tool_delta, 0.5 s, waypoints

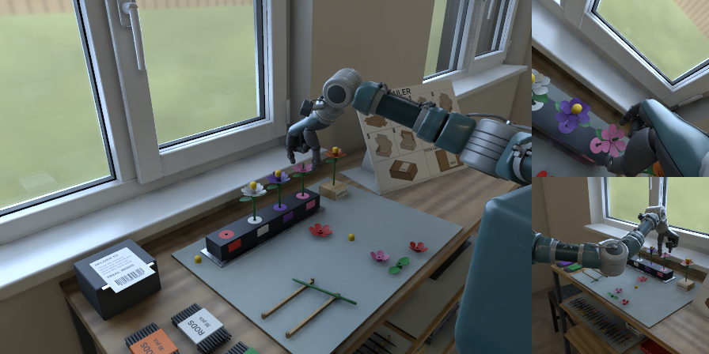R 85 380 896, 3 100 -2, -70 4 72, 36, tips 15 11 124, 15 82 125, 7 44 74, -10 40 66, -21 39 59. Base. Camera 1329, -1 42 91, 100 3 0

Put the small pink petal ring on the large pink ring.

R500498477500500500501t500500500i500499500m500500500r500500500l500500500 B500500500
